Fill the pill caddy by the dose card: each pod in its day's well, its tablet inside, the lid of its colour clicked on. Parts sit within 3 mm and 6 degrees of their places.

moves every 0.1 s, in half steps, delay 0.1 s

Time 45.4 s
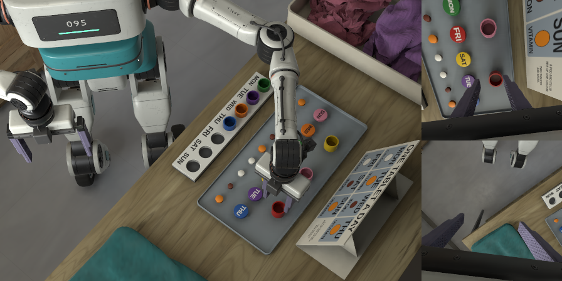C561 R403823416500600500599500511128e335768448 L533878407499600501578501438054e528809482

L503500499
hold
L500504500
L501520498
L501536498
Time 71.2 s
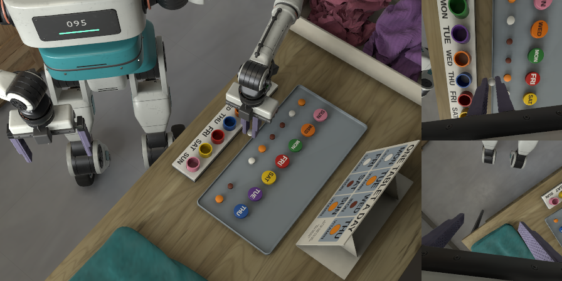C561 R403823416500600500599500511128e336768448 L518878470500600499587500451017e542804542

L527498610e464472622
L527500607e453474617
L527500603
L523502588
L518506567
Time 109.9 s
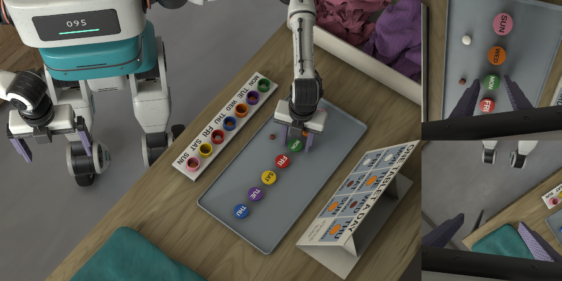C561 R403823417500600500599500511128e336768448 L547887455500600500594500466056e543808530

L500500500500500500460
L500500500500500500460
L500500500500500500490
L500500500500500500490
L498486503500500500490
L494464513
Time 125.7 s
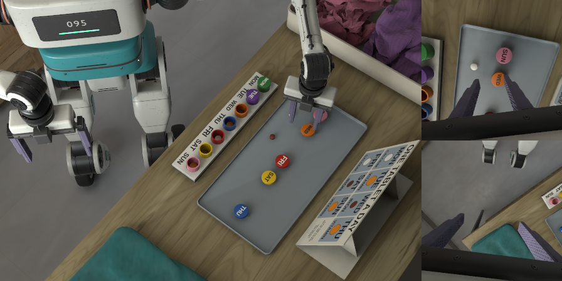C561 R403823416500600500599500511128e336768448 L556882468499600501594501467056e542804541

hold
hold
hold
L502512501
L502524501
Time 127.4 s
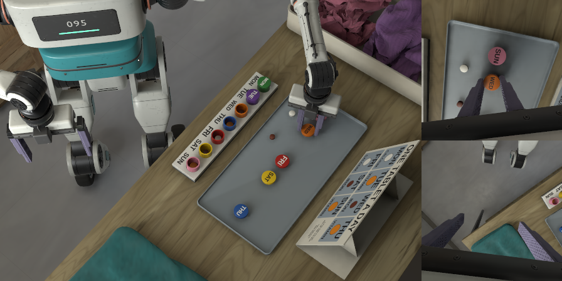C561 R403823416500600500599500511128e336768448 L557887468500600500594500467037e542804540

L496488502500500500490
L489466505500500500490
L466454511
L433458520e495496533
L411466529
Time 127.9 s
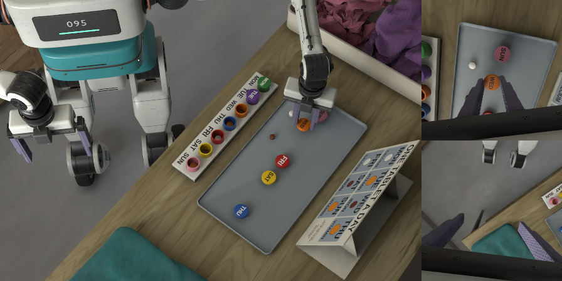C561 R403823416500600500599500511128e336768448 L546878471501600500595499467037e541803545

L402472531
L398480533
L397486532501502503500
L402494531
L411498529
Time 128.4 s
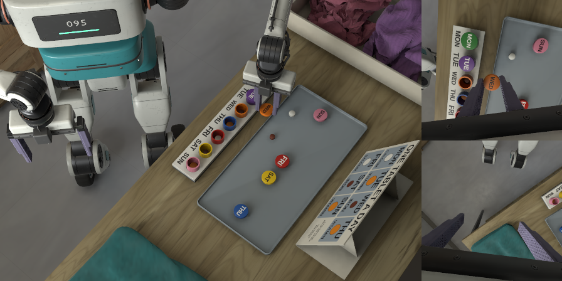C561 R403823417500600500599500511128e336768448 L520874479501600499594499467037e539801552

L428502521
L449506514
L470510509e502508497
L488512504
L497510501
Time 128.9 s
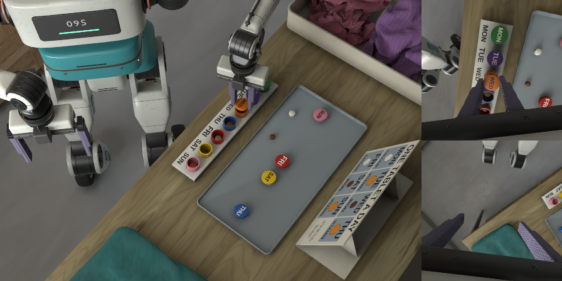C561 R403823417500600500599500511128e336768448 L510876482500600500594500466037e539802551

hold
hold
hold
L501508498
L501514498
L500518500
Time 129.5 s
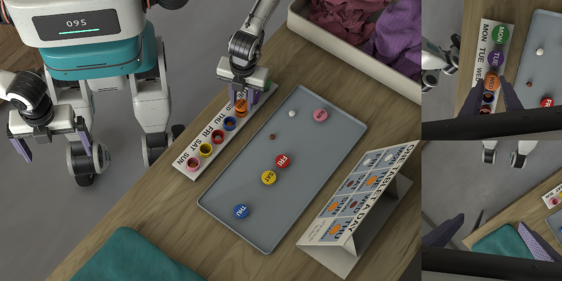C561 R403823416500600500599500511128e335768448 L510878482500600500594500466037e539802551

L499520502
L500522500
L500522500
L500524500
hold
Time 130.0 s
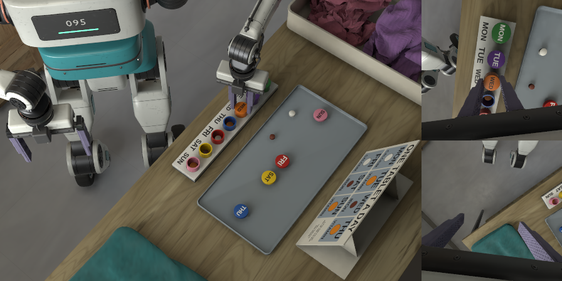C561 R402823417500600500599500511128e335768448 L510881482500600499594500467037e540801550

hold
hold
L502500501
L502486501
L500484500
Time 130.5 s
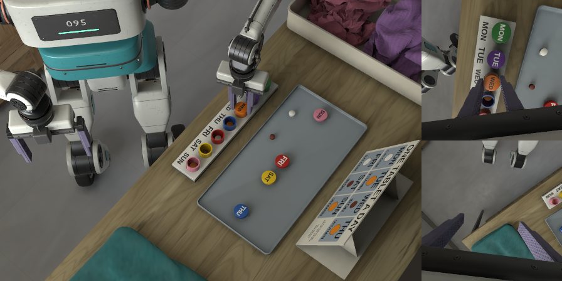C561 R403823416500600500599500510128e335768448 L510880482499600500594501466037e539802551

hold
hold
hold
L500508500
L500514500
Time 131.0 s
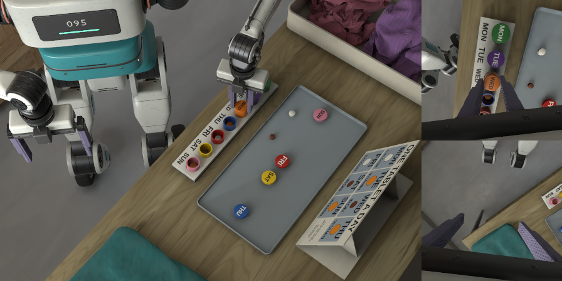C561 R403823417500600500599500511128e336768448 L510880482500600500594500466037e540801551

L500512500
hold
hold
L500500500500500500519
hold
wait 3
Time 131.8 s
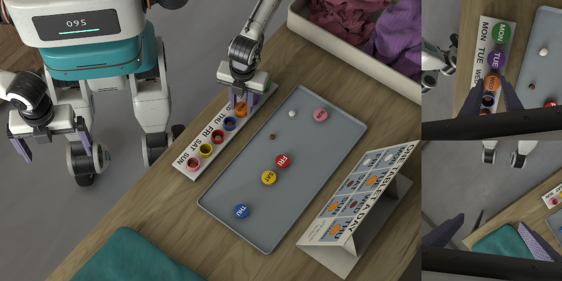C561 R403823417500600500599500511128e335768448 L510881482500600500594500467054e540801550

hold
hold
hold
L500478493
L499460480
L500468447
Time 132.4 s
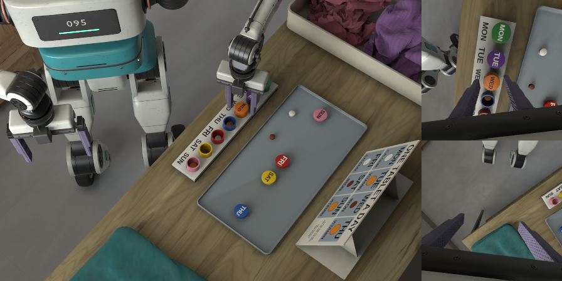C561 R403823417500600500599500511128e335768448 L510878481500600500594500467056e540802549

L499486412
L497500397
L496506394
L496508394
L498508392
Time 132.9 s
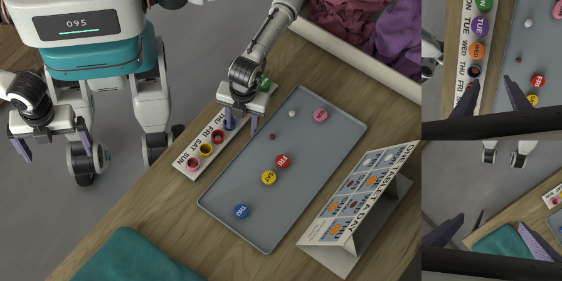C561 R403823417500600500599500511128e336768448 L509876454499600501594501467056e543809521

L499512393e484514405
L499514393
L499514393
L498516395
L499518398
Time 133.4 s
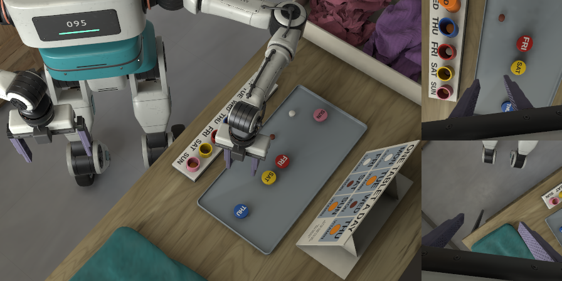C561 R403823416500600500599500511128e336768448 L509879428499600501594501467056e535813495

L500518403
L499514422
L501508445
L503504471
hold
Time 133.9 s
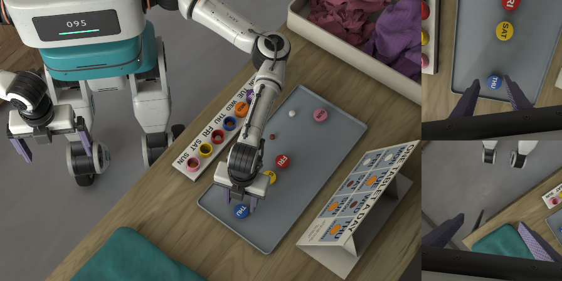C561 R403823416500600500599500511128e336768448 L508882407499600501594501467056e526815480

hold
hold
hold
L500512500
L500524500
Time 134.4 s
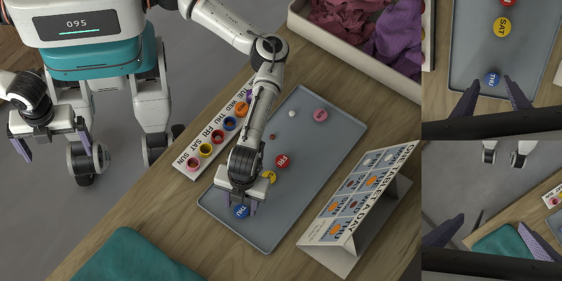C561 R403823416500600500599500511128e336768448 L508883407500600500594500467056e526816480

L501526498
L501518498
hold
hold
L500500500
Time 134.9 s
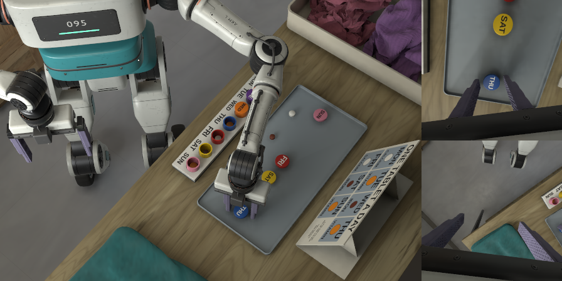C561 R403823416500600500599500511128e336768448 L508887407500600500594500467056e526817480

hold
L500500500500500500460
L500500500500500500460
L500500500500500500460
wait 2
L500500500500500500462
L499496502
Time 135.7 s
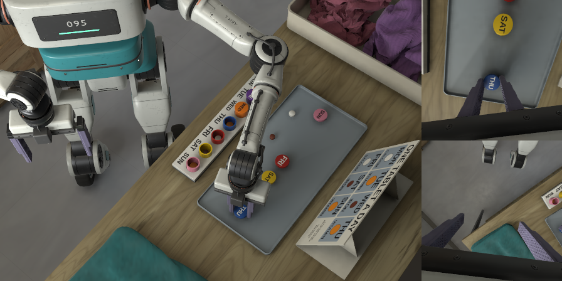C561 R403823416500600500599500511128e336768448 L508887407500600500594500467037e526817480

L498480513
L497462529
L494458563e537476549
L491464593
L491470607
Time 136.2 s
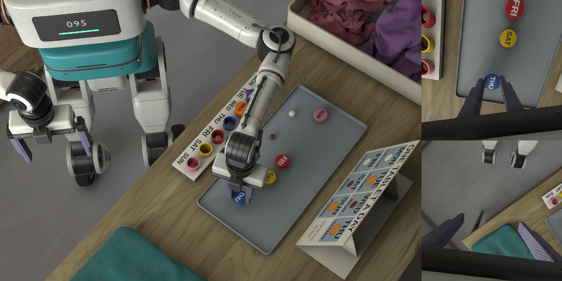C561 R403823416500600500599500511128e336769448 L507879420501600499594499467037e533813491

L489474610
L487480612
L487486612
L489492613
L490496611
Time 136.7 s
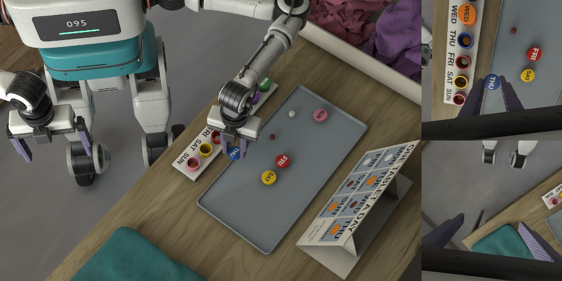C561 R403823416500600500599500511128e336769448 L504874450500600499594499467037e542810515

L489498603
L489500591
L493504568
L495508543
L497512522
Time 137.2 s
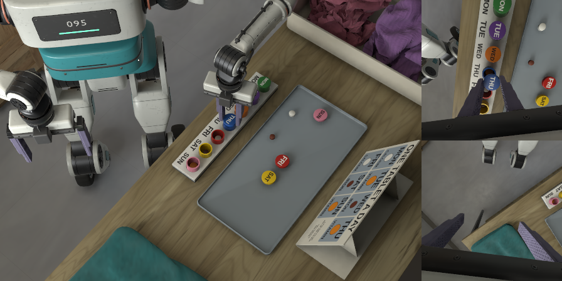C561 R403823417500600500599500511128e336769448 L502875471500600500594500467037e543806534

L500512507
L500508500
hold
hold
hold
L502506501
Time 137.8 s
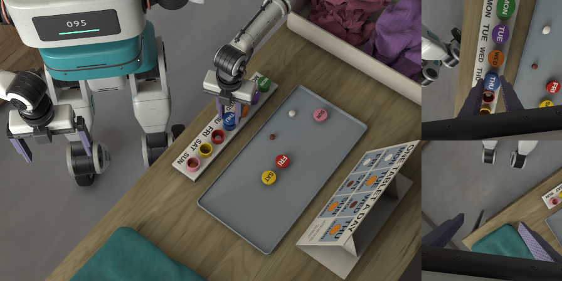C561 R403823417500600500599500511128e336768448 L502876471500600500594500467037e543806535

L502514501
L500518500
L500520500
L500524500
L499524502
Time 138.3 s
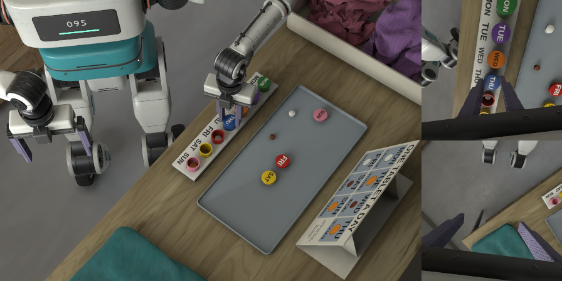C561 R403823417500600500599500511128e336768448 L502880472500600500594500467037e543806534

L499522502
hold
hold
hold
L502502501
L502486501
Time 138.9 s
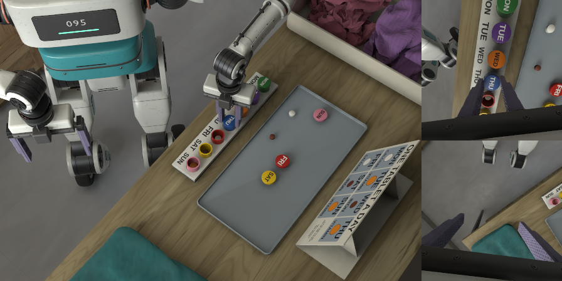C561 R402823417500600500599500511128e335769448 L502880472500600499594500467037e543806535

L500484500
hold
L500496500
hold
hold
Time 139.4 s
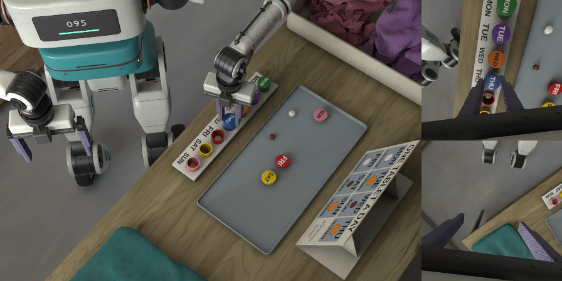C561 R403823416500600500599500511128e336768448 L502878472500600500594500467037e543806535

L500508500
L500516500
L500514500
hold
hold
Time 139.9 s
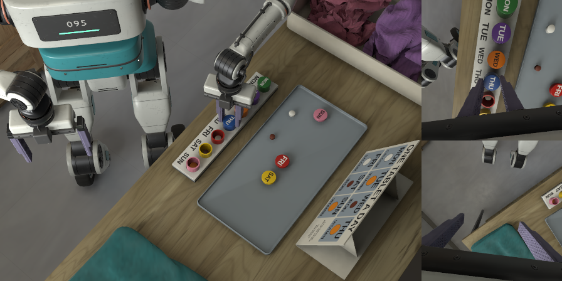C561 R403823417500600500599500511128e336768448 L502880472500600500594500467037e543806534

L500500500500498500519
hold
hold
hold
hold
hold
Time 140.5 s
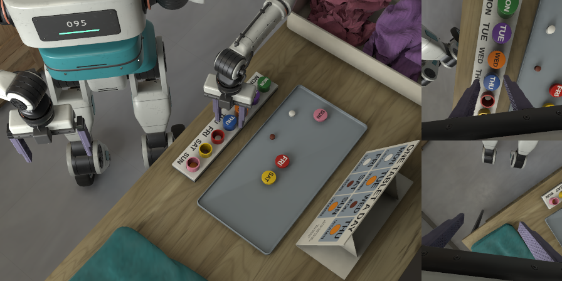C561 R403823416500600500599500511128e336768448 L502880472500600500595500467056e543806534

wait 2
L504482498
L511466491
L536470471
L561488452
L573502441
